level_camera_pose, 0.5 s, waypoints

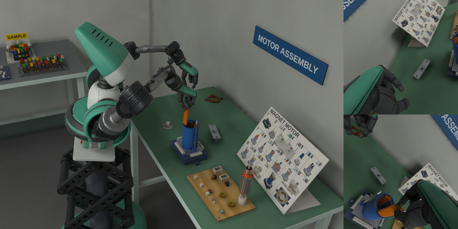R 98 889 1438, 4 100 -9, 91 0 41, 0, tips 15 38 124, 16 57 125, 7 45 63, -10 43 56, -22 42 50. L 125 919 1698, 0 100 -1, -97 0 26, 8, tips 15 -31 124, 15 -63 126, 7 -44 74, -10 -40 66, -22 -39 59. Base. Camera 1161, 2 54 84, 100 -3 0
R525722609504600491591500541000t500500500i500500500m500500500r500500500l500500500 L531730675500600499403500526008t500500500i500500500m500500500r500500500l500500500 B500500500

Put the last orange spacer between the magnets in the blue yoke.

R524730610507599492592496540000t502518493i503482493r500499500 L531730674500600499403500526007i500501499l500500499
